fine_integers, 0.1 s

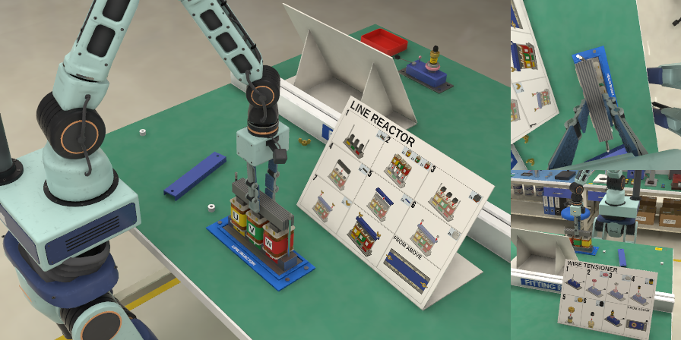R 356 -185 146, 0 -1 -100, -100 1 0, 32. Base. Camera -452 -1120 1165, 51 61 -61, 77 -64 0
35585,-18513,14596,22101,-22243,56,3156,0,0,0

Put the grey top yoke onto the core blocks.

35572,-18372,14596,22099,-22255,60,1757,-4,-5,0
